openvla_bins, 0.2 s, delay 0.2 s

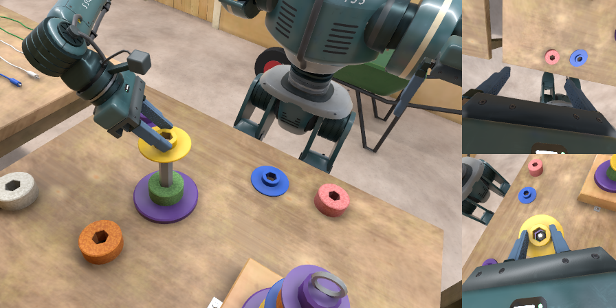R -120 -35 544, 56 53 64, 10 73 -68, 42. L 332 -50 486, -14 69 71, -86 -44 27, 110. Base. Camera 567, 14 -69 -71

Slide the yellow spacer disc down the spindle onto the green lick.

126 137 137 128 128 128 75 128 128 128 128 128 128 255 128 128 128
